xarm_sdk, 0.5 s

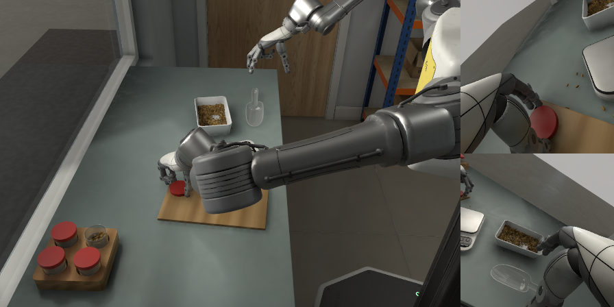R 578 -356 181, -3 10 -99, 96 29 0, 104, tips 9 -10 133, 26 113 134, 7 113 136, -11 43 72. L 687 126 25, 0 0 -100, -92 39 0, 59, tips 12 -13 134, 26 -85 135, 6 -92 135, -11 -43 71. Base. Camera 210 950 863, 29 -74 -61, -93 -36 0
right.set_servo_cartesian([577.5, -356.4, 180.8, -179.8, -6.3, 106.6])
right.set_gripper_position(850)
right.move_thumb(8.7, -10.4, 132.9)
right.move_index(25.7, 112.8, 134.4)
right.move_middle(7.2, 112.8, 135.5)
right.move_ring(-11.1, 43.2, 71.6)
left.set_servo_cartesian([687.3, 126.4, 24.6, -179.8, -0.1, -112.8])
left.set_gripper_position(483)
left.move_thumb(12.5, -13.2, 134.0)
left.move_index(25.8, -84.6, 135.5)
left.move_middle(6.3, -92.2, 135.2)
left.move_ring(-10.9, -43.4, 71.2)
base.move(0.0, 0.0, 0.0)

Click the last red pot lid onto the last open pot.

right.set_servo_cartesian([577.8, -356.4, 180.7, -179.7, -6.3, 106.6])
right.move_thumb(8.9, -10.4, 133.0)
right.move_index(25.7, 112.9, 134.4)
right.move_middle(7.1, 113.0, 135.5)
right.move_ring(-11.1, 43.2, 71.7)
left.set_servo_cartesian([687.7, 126.4, 34.1, -179.7, 0.0, -112.8])
left.set_gripper_position(448)
left.move_thumb(13.3, -16.2, 134.0)
left.move_index(25.7, -84.1, 135.4)
left.move_middle(6.9, -90.7, 135.2)
left.move_ring(-10.9, -44.4, 67.7)
base.move(0.0, -0.1, 0.0)
